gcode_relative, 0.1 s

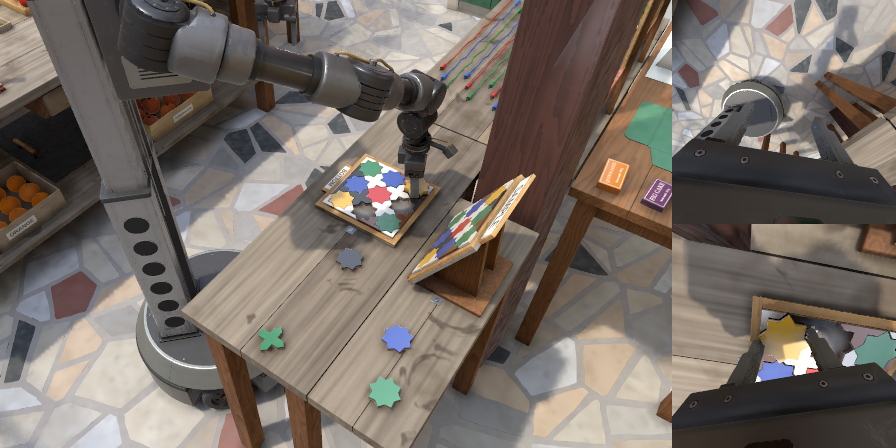R 599 -140 842, 9 -4 -100, -40 -92 0, 61. L 319 379 983, 0 0 -100, 95 -30 0, 80. Base. Camera 192 -1136 1879, 13 65 -75, 98 -19 0

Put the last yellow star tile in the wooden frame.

T1 G91 G1 X0.5 Y-0.1 Z-2.0 A0.0 B0.0 C0.0 S56.0
